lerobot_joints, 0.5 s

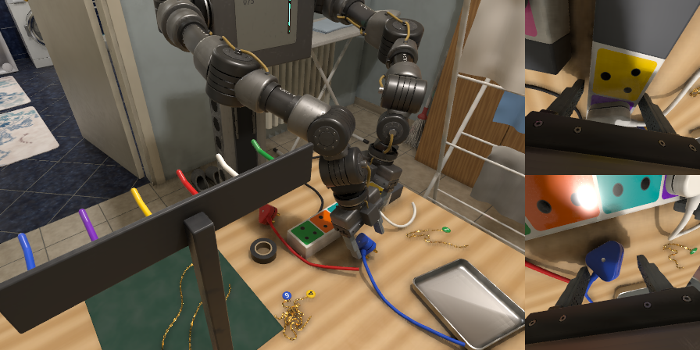R joints 83 7 -105 41 -51 10 121, 734 -104 46, 27 28 -92, -18 95 23, 74. L joints 80 0 -97 51 -66 5 58, 619 -3 31, 2 -26 -97, 99 11 0, 84. Torso joints 698. Camera 1051 -551 618, -69 39 -61, 51 86 -2
{"right_j1.pos": 82.9, "right_j2.pos": 6.6, "right_j3.pos": -105.0, "right_j4.pos": 40.9, "right_j5.pos": -51.4, "right_j6.pos": 10.3, "right_j7.pos": 121.0, "right_grip.pos": 67, "left_j1.pos": 80.2, "left_j2.pos": -0.4, "left_j3.pos": -96.8, "left_j4.pos": 50.8, "left_j5.pos": -66.1, "left_j6.pos": 4.8, "left_j7.pos": 57.8, "left_grip.pos": 76, "t1.pos": 698.2}

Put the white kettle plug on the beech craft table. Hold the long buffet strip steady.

{"right_j1.pos": 89.9, "right_j2.pos": 13.7, "right_j3.pos": -104.8, "right_j4.pos": 57.3, "right_j5.pos": -57.1, "right_j6.pos": 10.3, "right_j7.pos": 111.5, "right_grip.pos": 76, "left_j1.pos": 82.2, "left_j2.pos": 11.1, "left_j3.pos": -88.0, "left_j4.pos": 73.2, "left_j5.pos": -66.6, "left_j6.pos": -4.4, "left_j7.pos": 77.8, "left_grip.pos": 65, "t1.pos": 697.8}
